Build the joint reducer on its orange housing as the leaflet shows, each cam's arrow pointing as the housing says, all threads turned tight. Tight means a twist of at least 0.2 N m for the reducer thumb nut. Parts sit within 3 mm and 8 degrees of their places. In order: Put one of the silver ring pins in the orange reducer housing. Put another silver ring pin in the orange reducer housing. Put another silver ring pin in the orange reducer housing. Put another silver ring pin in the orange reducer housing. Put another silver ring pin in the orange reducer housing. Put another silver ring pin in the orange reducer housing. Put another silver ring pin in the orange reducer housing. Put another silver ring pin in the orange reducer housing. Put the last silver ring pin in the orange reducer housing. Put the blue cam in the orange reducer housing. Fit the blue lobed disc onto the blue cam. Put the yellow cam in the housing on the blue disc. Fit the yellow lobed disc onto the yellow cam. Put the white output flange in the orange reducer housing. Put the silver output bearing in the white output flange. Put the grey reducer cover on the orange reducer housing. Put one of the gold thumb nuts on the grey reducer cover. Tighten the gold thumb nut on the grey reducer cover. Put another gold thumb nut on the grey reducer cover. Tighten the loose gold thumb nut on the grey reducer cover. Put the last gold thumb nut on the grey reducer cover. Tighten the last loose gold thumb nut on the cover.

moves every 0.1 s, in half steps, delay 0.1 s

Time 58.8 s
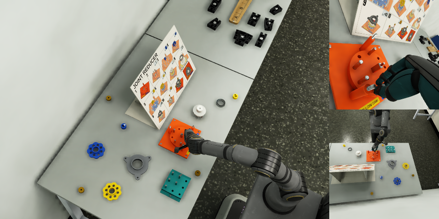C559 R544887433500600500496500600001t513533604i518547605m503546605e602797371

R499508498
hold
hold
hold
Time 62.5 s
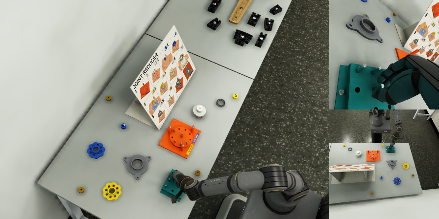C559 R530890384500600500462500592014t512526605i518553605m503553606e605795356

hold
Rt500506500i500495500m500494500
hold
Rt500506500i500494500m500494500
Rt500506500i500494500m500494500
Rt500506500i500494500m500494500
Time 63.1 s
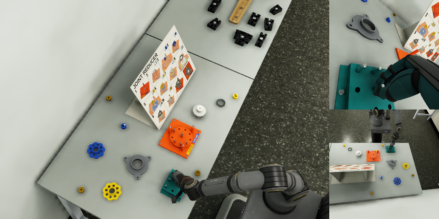C559 R530890384500600500462500592004t513531605i518548606m503547606e605795356

Rt500503499i500498499m500499499
Ri500499498
hold
R501492502
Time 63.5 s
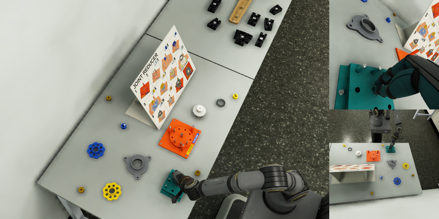C559 R530890384500600500462500592001t512532605i518545606m503546606e605795357

R501476502
R500454500
R498428501
R501410511500502500500
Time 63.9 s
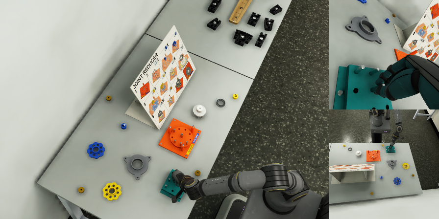C559 R530888384500600500462500592001t512533605i518546605m503546606e607794357

R505396529500506500500
R512408563500512500500
R519436605500520500500
R525468638499526498500
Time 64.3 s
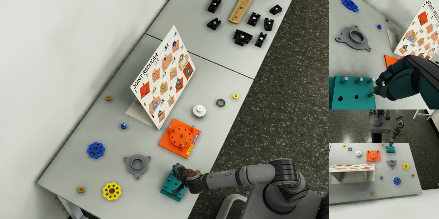C559 R531874386499600500463500593001t512533605i518546605m503546606e613790361

R527488656499528498500
R528496663500530500500
R529500664502530499500
R530500666502530499500
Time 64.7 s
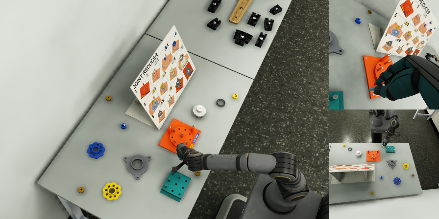C559 R534869406500600499476501597001t512533605i518546605m503546606e613790366

R530500666502530499500
R528506663500530500500
R528514654501528502500
R524536627501522502500
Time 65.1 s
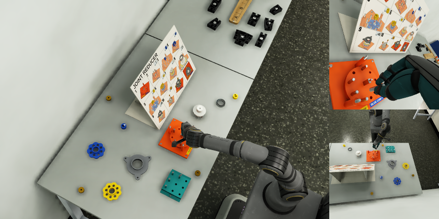C559 R539869432500600500492500600001t512533605i518546605m503546606e607793373

R516558586501516502500
R508572547
R504570521
R502552508
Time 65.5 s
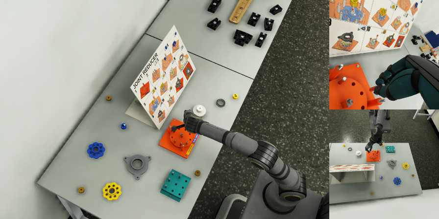C559 R542874451500600500504500600001t512533605i518546605m503546606e600799379

R501530502
hold
hold
hold
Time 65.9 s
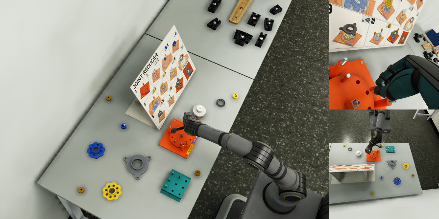C559 R542883452500600500505500600001t512533605i518546605m503546606e598802380

hold
R501504497
R502510495
R502514495
R502514499
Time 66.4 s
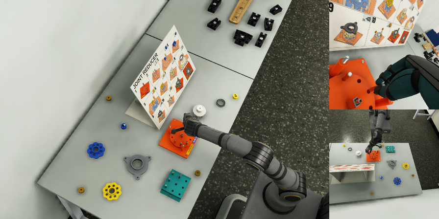C559 R543884452500600500505500600001t512533605i518546605m503546606e597802380

R504512503
R504510504
R504510504
R503510505
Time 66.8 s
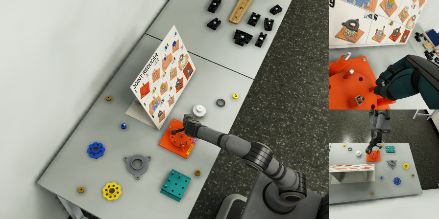C559 R543886452500600500505500600001t512533605i518546605m503546606e597802379

R499512503
R498512501
R497512499
R497510499
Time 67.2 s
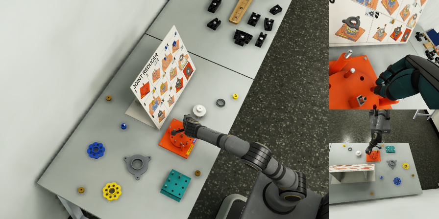C559 R543888452500600500505500600001t512533605i518546605m503546606e596803380

R497508499
hold
hold
hold
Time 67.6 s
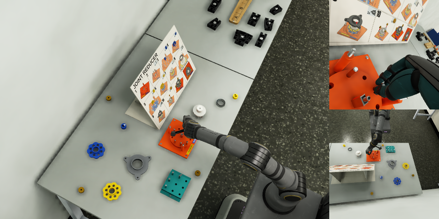C559 R542889452500600500505500600001t512533605i518546605m503546605e595804380

hold
Rt501501500i500499500
Rt500499500i500500501m500500501
Ri500501500m500501500
Rt500498500i500502500m500502500
Rt500498500i500503499m500503499
Rt500497500i500504500m500504500
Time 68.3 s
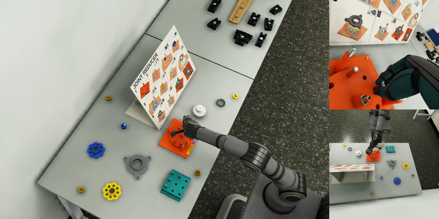C559 R542889452500600500505500600003t513532605i518547605m503547606e595804380

Rt500495500i500505500m500505500
Ri500503500
hold
hold
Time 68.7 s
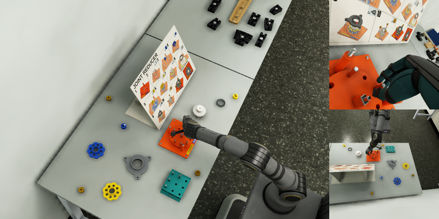C559 R542889452500600500505500600012t512527605i518552605m503552605e595804380

R501492502
R501478502
R501460502
R501442502
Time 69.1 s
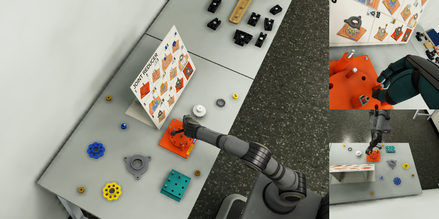C559 R542887452500600500505500600014t512526605i518552605m503553605e596803380

R498432483
R494432452500498500500
R488444414500496500500
R485466382500494500500
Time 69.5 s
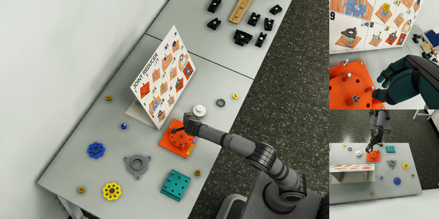C559 R542877448499600500504500600014t512526605i518552605m503553605e600799378

R482484363500494500500
R480494353499494498500
R480498349499494498500
R480500349499494498500
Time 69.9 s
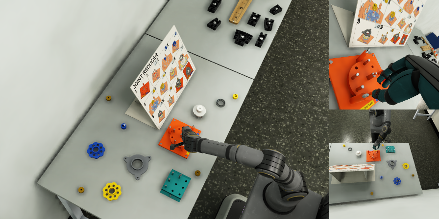C559 R539874427499600500501500600014t512526605i518552605m503553605e605794369

R481502351499494498500
R481502352499494498500
R482516368500494500500
R487538395
